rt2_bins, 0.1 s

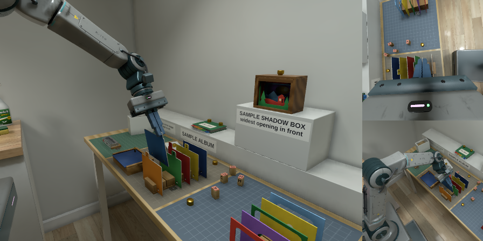R 582 -32 202, 16 -48 -86, -99 -8 -14, 1. Base. Camera 317 -604 408, 49 83 -26, 86 -52 -2

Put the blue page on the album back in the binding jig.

0 122 138 137 129 114 128 254 128 128 128
